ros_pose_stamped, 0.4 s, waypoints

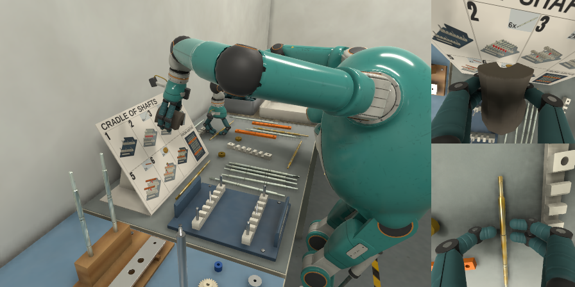R 599 -186 4, 1 -1 -100, 100 -7 1, 20, tips 0 -19 129, 12 18 131, -12 18 131. L 581 256 222, 27 0 -96, 11 -99 3, 28, tips 0 26 146, 12 -19 147, -12 -19 147. Base. Camera 128 962 554, 35 -83 -43, -92 -39 1
right_pose: {position: {x: 0.5988, y: -0.1864, z: 0.0042}, orientation: {x: 0.731, y: 0.682, z: -0.001, w: 0.008}}
right_gripper: {position: 0.0197}
right_thumb: {thumb_x: 0.0000, thumb_y: -0.0189, thumb_z: 0.1295}
right_index: {index_x: 0.0115, index_y: 0.0179, index_z: 0.1307}
right_middle: {middle_x: -0.0115, middle_y: 0.0179, middle_z: 0.1307}
left_pose: {position: {x: 0.5807, y: 0.2556, z: 0.2220}, orientation: {x: 0.989, y: 0.055, z: 0.137, w: 0.006}}
left_gripper: {position: 0.0282}
left_thumb: {thumb_x: 0.0000, thumb_y: 0.0262, thumb_z: 0.1459}
left_index: {index_x: 0.0115, index_y: -0.0192, index_z: 0.1468}
left_middle: {middle_x: -0.0115, middle_y: -0.0189, middle_z: 0.1468}
base: {forward: 0.0000, left: 0.0000, turn_left: 0.000}

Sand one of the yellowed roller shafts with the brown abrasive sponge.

right_pose: {position: {x: 0.5991, y: -0.1861, z: -0.0036}, orientation: {x: 0.731, y: 0.682, z: 0.000, w: 0.009}}
right_gripper: {position: 0.0198}
right_thumb: {thumb_x: 0.0000, thumb_y: -0.0195, thumb_z: 0.1294}
right_index: {index_x: 0.0115, index_y: 0.0182, index_z: 0.1309}
right_middle: {middle_x: -0.0115, middle_y: 0.0182, middle_z: 0.1309}
left_pose: {position: {x: 0.5804, y: 0.2555, z: 0.2223}, orientation: {x: 0.989, y: 0.055, z: 0.137, w: 0.007}}
left_gripper: {position: 0.0242}
left_thumb: {thumb_x: 0.0000, thumb_y: 0.0234, thumb_z: 0.1453}
left_index: {index_x: 0.0115, index_y: -0.0176, index_z: 0.1465}
left_middle: {middle_x: -0.0115, middle_y: -0.0164, middle_z: 0.1461}
base: {forward: 0.0000, left: 0.0001, turn_left: 0.000}
